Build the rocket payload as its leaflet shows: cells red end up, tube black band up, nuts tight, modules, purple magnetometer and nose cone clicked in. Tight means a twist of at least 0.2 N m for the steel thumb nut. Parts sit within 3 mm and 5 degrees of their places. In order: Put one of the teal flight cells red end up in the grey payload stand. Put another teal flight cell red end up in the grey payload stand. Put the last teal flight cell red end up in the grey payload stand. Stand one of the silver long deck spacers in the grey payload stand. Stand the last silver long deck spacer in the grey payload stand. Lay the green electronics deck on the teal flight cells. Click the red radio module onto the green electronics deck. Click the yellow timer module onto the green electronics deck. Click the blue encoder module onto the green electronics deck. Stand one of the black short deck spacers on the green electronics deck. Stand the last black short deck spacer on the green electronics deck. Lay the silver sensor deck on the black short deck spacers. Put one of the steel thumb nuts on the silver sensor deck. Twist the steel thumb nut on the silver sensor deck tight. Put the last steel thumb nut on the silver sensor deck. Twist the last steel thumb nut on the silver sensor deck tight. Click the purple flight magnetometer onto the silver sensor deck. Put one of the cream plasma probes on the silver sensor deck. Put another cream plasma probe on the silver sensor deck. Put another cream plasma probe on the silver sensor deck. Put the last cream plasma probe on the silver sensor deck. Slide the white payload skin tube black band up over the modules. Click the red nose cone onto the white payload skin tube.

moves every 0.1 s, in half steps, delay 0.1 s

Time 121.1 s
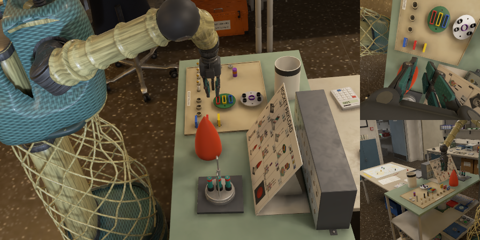C541 R499778612500600499600500495024e485644520

R501516611e529518602
R501516611e525522600
R501518611e523526599
R501518611e518528600
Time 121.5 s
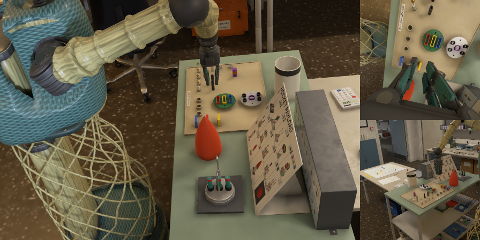C541 R499782636500600499600500495024e491648542

R501520611e514530598
R500520612e510534597
R501520611e506536595
R500522610e502538596
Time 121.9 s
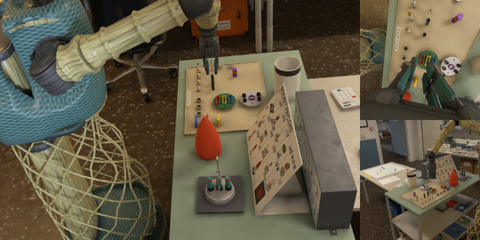C541 R499786660499600499600501495024e494656564

R502524608e498538594
R501524611e495544593
R501526611e492548590
R502528608e488552591
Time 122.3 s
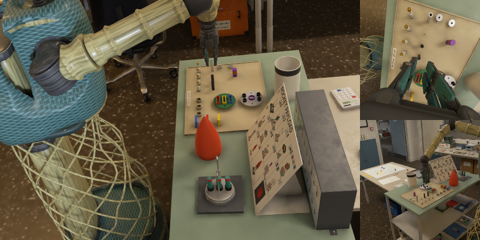C541 R499791683499600499600501495024e493666584

R500530607e484554589
R500534607e480558590
R502534606e475560588
R502536593e475560578
